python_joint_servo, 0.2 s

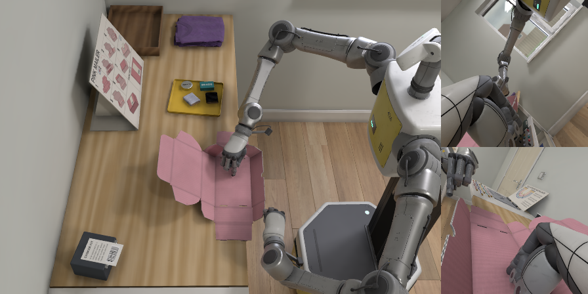R joints 68 52 -99 97 -41 -3 127, 600 -31 794, 10 34 -94, 56 76 33, 0, tips 22 47 87, 19 50 134, 7 47 80, -11 44 72. L joints 39 72 -78 100 -7 48 44, 479 189 818, 9 -64 -76, 16 76 -63, 0, tips 22 -48 87, 19 -52 135, 7 -47 81, -11 -44 71. Torso joints 659. Base. Camera 727 1115 2292, -4 -65 -76, -100 3 3
right.servo_j([1.181, 0.912, -1.729, 1.687, -0.722, -0.048, 2.216])
right.gripper.move(0.000)
right.move_thumb(0.022, 0.047, 0.087)
right.move_index(0.019, 0.050, 0.134)
right.move_middle(0.007, 0.047, 0.080)
right.move_ring(-0.011, 0.044, 0.072)
left.servo_j([0.689, 1.250, -1.360, 1.753, -0.121, 0.844, 0.767])
left.gripper.move(0.000)
left.move_thumb(0.022, -0.048, 0.087)
left.move_index(0.019, -0.052, 0.135)
left.move_middle(0.007, -0.047, 0.081)
left.move_ring(-0.011, -0.044, 0.071)
torso.move(0.659)
base.move(0.000, 0.000, 0.000)

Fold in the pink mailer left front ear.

right.servo_j([1.165, 0.896, -1.731, 1.665, -0.723, -0.042, 2.212])
right.move_thumb(0.023, 0.047, 0.087)
right.move_index(0.019, 0.051, 0.134)
left.servo_j([0.715, 1.194, -1.370, 1.715, -0.127, 0.826, 0.785])
left.move_thumb(0.023, -0.048, 0.087)
left.move_index(0.018, -0.052, 0.135)
left.move_ring(-0.011, -0.044, 0.072)
torso.move(0.658)
